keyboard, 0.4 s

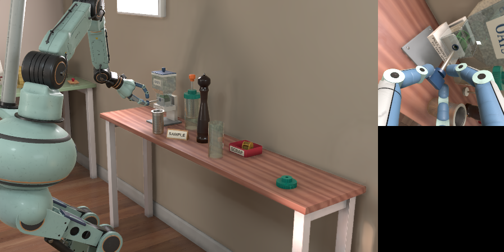R -209 521 2301, 70 58 42, 69 -42 -59, 30, tips 0 -21 145, 15 9 146, -23 19 150. Base. Camera 649, 0 27 96, 100 0 0

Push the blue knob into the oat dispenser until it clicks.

> d1 r1 w1 x15
